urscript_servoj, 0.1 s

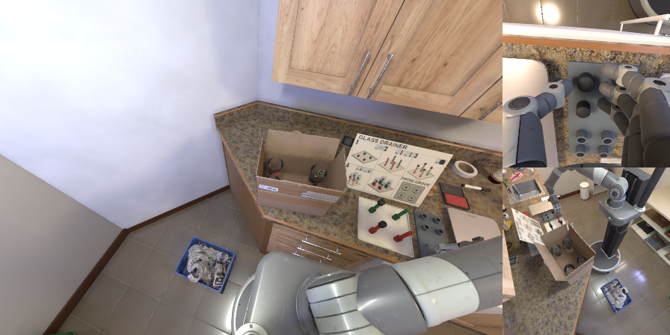R joints 61 68 1 65 -17 55 -161, 402 -596 962, 0 0 -100, 4 100 0, 39, tips 0 -32 176, 30 29 178, 0 30 179, -30 30 178. Torso joints 989. Base. Camera 11 177 1849, 57 17 -81, 29 -96 0
servoj([1.0622, 1.1946, 0.0259, 1.1329, -0.2889, 0.9531, -2.8134])
rq_move(190)
set_thumb([0.000, -0.032, 0.176])
set_index([0.030, 0.029, 0.178])
set_middle([0.000, 0.030, 0.179])
set_ring([-0.030, 0.030, 0.178])
set_torso([0.989])
set_base([0.000, 0.000, 0.0000])

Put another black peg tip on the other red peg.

servoj([1.0498, 1.2184, 0.0032, 1.1261, -0.2522, 0.9286, -2.8221])
set_base([0.000, 0.000, -0.0003])
